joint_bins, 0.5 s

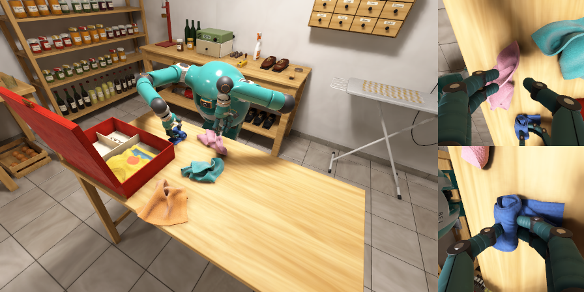R joints 125 34 -80 71 122 -102 65, 469 9 43, -46 -1 -89, 89 2 -46, 18, tips 0 -19 145, 12 16 146, -12 16 146. L joints 113 88 -53 115 -69 106 48, 443 273 139, -1 -1 -100, 99 -17 -1, 35, tips 0 27 145, 12 -25 147, -12 -26 147. Torso joints 332. Base. Camera 1174 658 714, -68 -37 -63, -51 86 5

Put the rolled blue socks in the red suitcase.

133 134 127 144 111 142 134 77 128 128 128 128 129 127 128 129 128 128 128 128 128 128 128 128 70 128 128 128 128 128 128 128 128 128 128 128 128 128
